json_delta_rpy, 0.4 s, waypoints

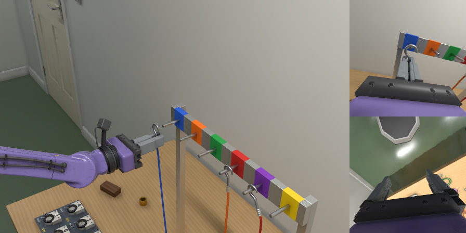R 356 51 242, 0 0 -100, 0 100 0, 94. L 691 573 546, 91 41 0, 41 -91 7, 7. Base. Camera 586 -276 1149, 15 84 -53, 98 -18 -1

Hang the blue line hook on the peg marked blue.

{"right": {"position": {"x": -0.2, "y": -0.3, "z": 0.0}}, "left": {"position": {"x": 31.2, "y": 13.4, "z": 0.6}, "rotation": {"roll": 0.5, "pitch": -0.1, "yaw": 0.0}, "grip": 0.00}}
